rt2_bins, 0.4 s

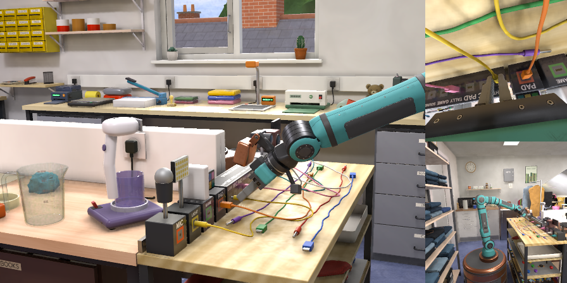R 567 333 49, 66 24 -71, -34 94 -1, 11. Base. Camera -344 1385 471, 68 -70 -19, -72 -69 -3

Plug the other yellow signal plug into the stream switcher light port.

0 138 132 128 129 125 128 255 128 128 128
